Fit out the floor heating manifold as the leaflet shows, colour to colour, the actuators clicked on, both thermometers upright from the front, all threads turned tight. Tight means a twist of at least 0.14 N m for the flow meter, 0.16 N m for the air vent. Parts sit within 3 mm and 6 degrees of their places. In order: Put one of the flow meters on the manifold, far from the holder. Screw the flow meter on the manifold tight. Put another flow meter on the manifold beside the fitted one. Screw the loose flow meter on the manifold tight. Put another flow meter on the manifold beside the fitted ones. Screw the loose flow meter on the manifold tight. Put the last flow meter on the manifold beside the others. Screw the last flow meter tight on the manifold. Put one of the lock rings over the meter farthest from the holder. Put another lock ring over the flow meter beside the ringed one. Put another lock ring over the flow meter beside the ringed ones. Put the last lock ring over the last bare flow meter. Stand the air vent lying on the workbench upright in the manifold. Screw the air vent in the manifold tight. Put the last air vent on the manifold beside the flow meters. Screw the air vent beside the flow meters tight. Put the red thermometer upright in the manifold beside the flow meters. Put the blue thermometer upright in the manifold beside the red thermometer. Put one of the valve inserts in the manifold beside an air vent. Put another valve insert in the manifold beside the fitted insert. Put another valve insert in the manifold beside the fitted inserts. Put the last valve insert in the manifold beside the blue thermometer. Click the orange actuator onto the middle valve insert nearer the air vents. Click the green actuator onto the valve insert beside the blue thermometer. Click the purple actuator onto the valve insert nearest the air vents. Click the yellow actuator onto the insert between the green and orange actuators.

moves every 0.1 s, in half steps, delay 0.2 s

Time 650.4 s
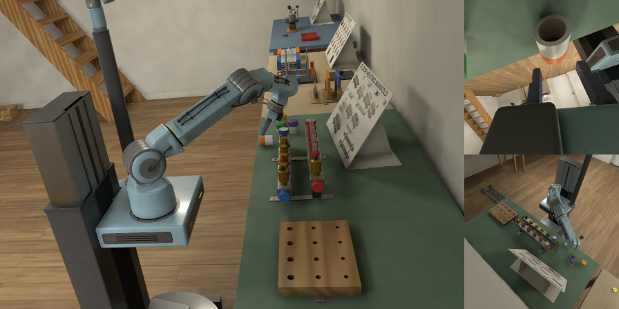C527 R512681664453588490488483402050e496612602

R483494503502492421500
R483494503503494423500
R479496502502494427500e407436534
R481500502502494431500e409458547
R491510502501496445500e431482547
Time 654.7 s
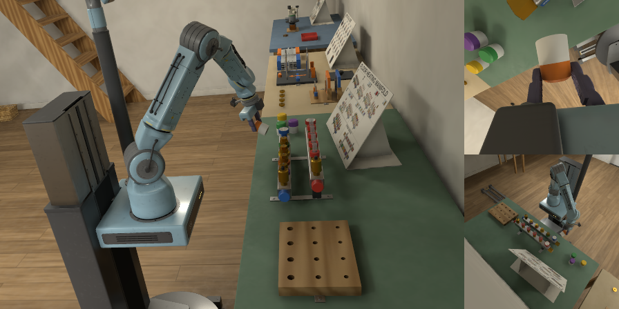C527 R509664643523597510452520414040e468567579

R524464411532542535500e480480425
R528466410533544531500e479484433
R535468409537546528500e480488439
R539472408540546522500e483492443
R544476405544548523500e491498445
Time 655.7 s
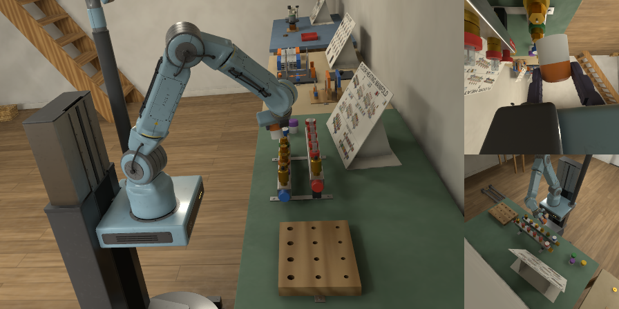C527 R527648593504571570401511494040e463562540

R521526496509508506500
R510516502
hold
hold
hold
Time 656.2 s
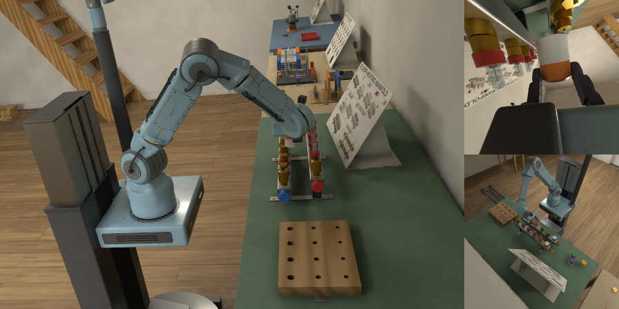C527 R537652584509557582401500511040e472571529

hold
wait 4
R487502491
R475506481
R474508478
R477508483
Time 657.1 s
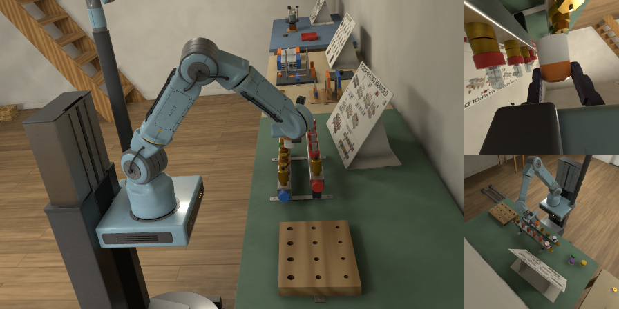C527 R535653583509557581401500511040e472571529

R482508488
R485508491
R491508492
R495508495
R498516498
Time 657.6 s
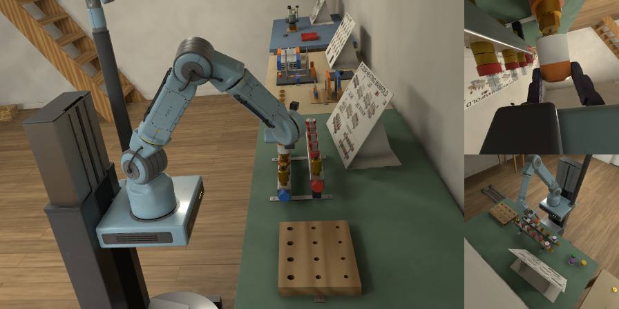C527 R530655579509557581401500510040e469569527

R500524500
R500528500
R500524500
R500514500
hold
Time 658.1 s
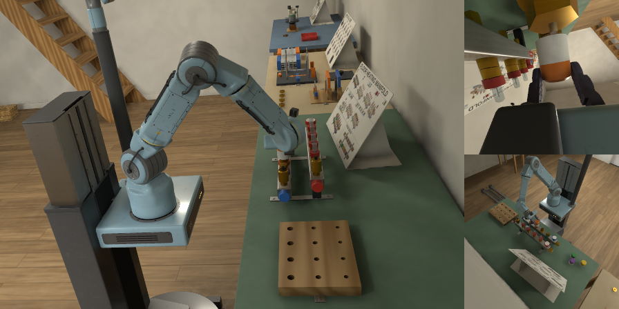C527 R530661578508557582401500510040e471572525

hold
R496506497
R496504497
R499504496
R503502496
R505500497
R506500501
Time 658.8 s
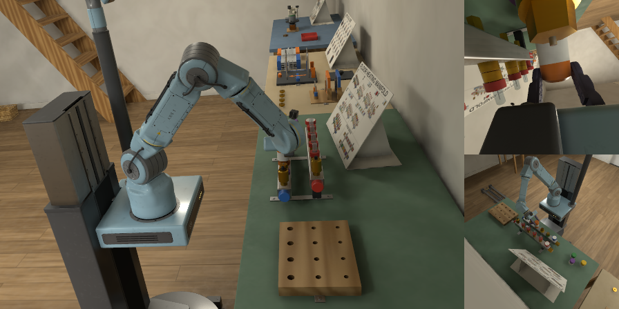C527 R530661578509557582401500511040e472573524

R503498505
R501498506500500498500
R499498506
R495500503
R494500501
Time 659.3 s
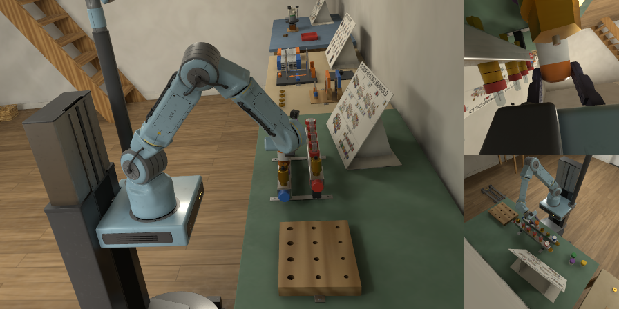C527 R530662578508558581401500510040e472573525

R496500497
R498500498
R502502500
hold
hold
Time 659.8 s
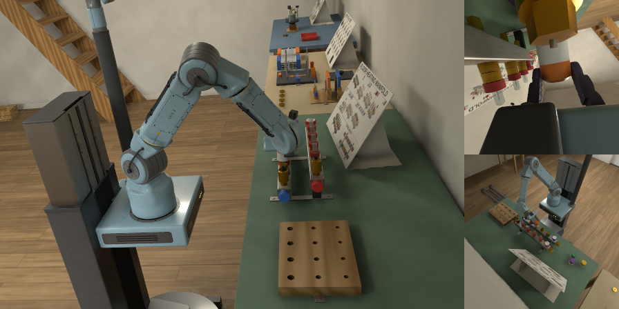C527 R529662578509557582401501510040e472573524

hold
R500508500
R500518500
R500522500
R500522500
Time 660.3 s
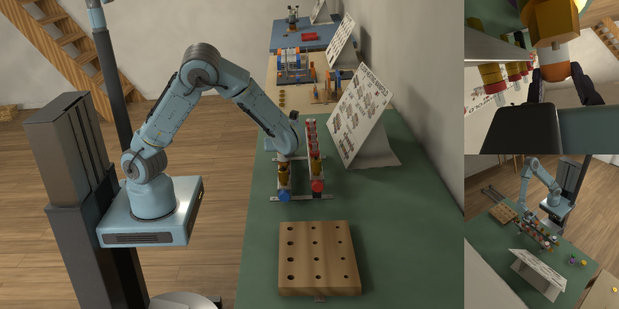C527 R530663578508557582401500510040e473573524

R500524502
hold
hold
R500514502
R500504502
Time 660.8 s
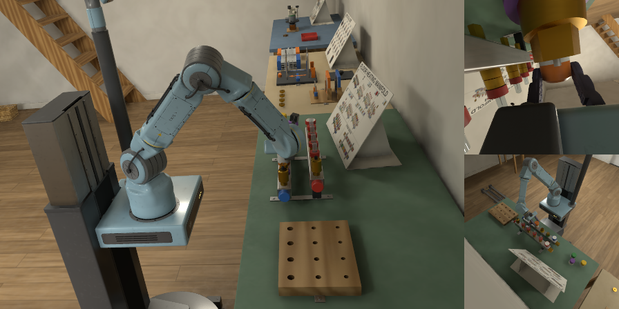C527 R530664578508556583401499511040e474575523

R502498500
R502494500
hold
hold
R502496500
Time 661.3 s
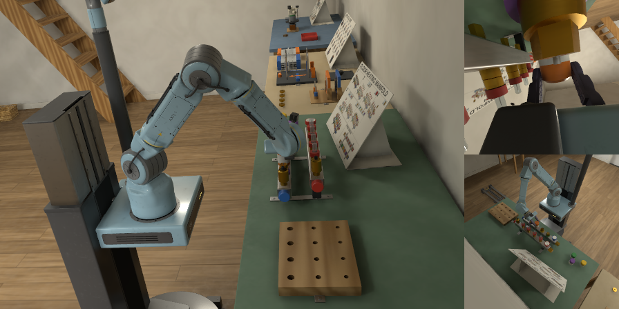C527 R530664578508557582401500510040e473574524

R502498500500500500510
hold
R500500500
hold
hold
R504500501
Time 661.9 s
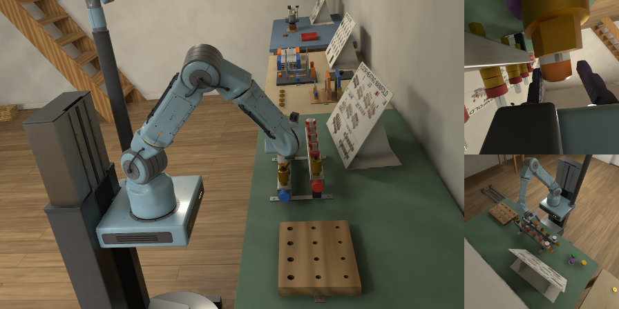C527 R530664578508557582401500510050e473574524

R506498499
R504480499
R502458500e474480505
R500444502e467472510
R500444498500500500503
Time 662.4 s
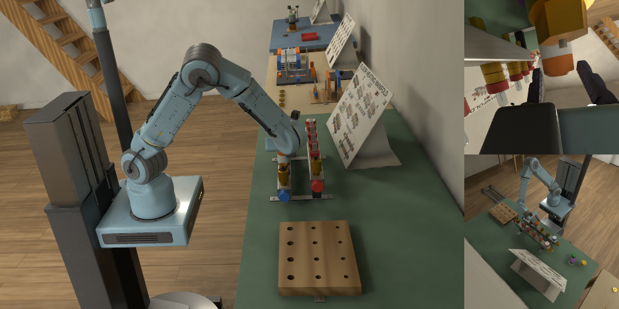C527 R531661578508557582401500510050e473573525

R500452500
R500466500
R502482500
R500494500
hold
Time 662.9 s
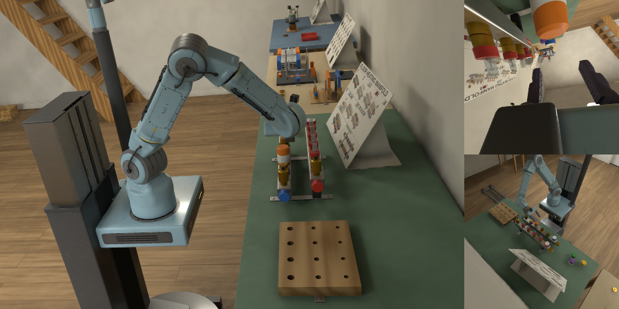C527 R531648578508557581401500510053e465567528

hold
hold
hold
B500505500
B500516500
B500531500
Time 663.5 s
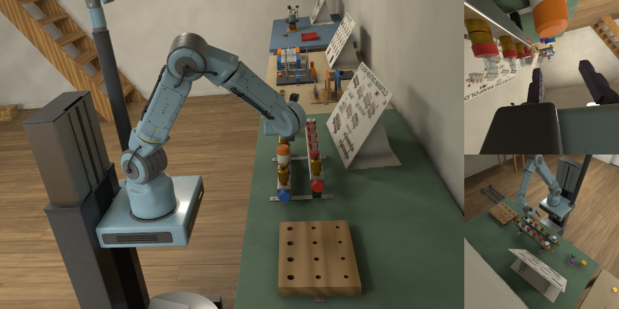C527 R531648578508557582401500510053e465567528

R501500504 B500544500
B500549500
B500547500
B500537501
B500522500
